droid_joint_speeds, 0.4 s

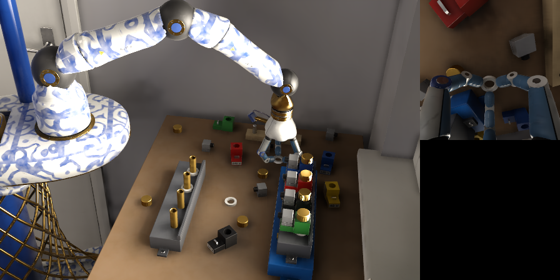R joints 7 62 1 68 -1 50 -24, 647 -60 844, 1 0 -100, 95 32 1, 26, tips 0 -22 132, 17 10 132, -19 10 133. Torso joints 586. Base. Camera 299 -1220 1758, 10 81 -58, 99 -13 0

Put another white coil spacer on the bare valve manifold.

[0.19, -0.59, -0.10, 0.93, 0.11, -0.34, 0.18, 0.92, 0.000, 0.000, 0.000, 0.000, 0.000, 0.000, 0.000, 0.000, 0.000, 0.000, 0.000, 0.000, 0.000]
